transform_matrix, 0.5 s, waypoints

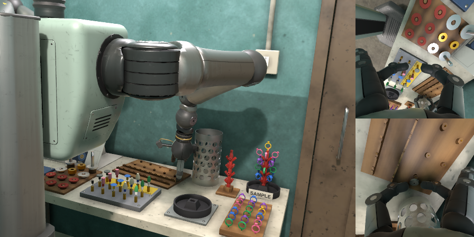R 574 -111 17, 11 12 -99, 91 38 15, 23, tips 0 -21 129, 23 98 133, 0 19 130, -23 103 129. L 348 163 147, -9 -4 -100, 90 43 -10, 23, tips 0 21 129, 23 -99 132, 0 -20 130, -23 -102 130. Base. Camera -531 -540 500, 91 36 -22, 38 -92 5
right matrix: -0.390 0.914 0.115 0.574 0.918 0.377 0.122 -0.111 0.068 0.153 -0.986 0.017; gripper: 0.023; thumb: 0.000 -0.021 0.129; index: 0.023 0.098 0.133; middle: 0.000 0.019 0.130; ring: -0.023 0.103 0.129
left matrix: -0.431 0.898 -0.088 0.348 0.902 0.429 -0.040 0.163 0.002 -0.096 -0.995 0.147; gripper: 0.023; thumb: 0.000 0.021 0.129; index: 0.023 -0.099 0.132; middle: 0.000 -0.020 0.130; ring: -0.023 -0.102 0.130
base: 0.000 0.000 0.000

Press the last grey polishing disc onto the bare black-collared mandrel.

right matrix: -0.395 0.910 0.124 0.575 0.917 0.382 0.116 -0.111 0.059 0.160 -0.985 0.011; gripper: 0.020; thumb: 0.000 -0.018 0.129; index: 0.023 0.102 0.129; middle: 0.000 0.016 0.130; ring: -0.023 0.103 0.128
left matrix: -0.431 0.898 -0.088 0.348 0.902 0.429 -0.040 0.163 0.002 -0.097 -0.995 0.147; index: 0.023 -0.103 0.129; middle: 0.000 -0.020 0.131; ring: -0.023 -0.103 0.129
base: 0.000 0.000 0.001
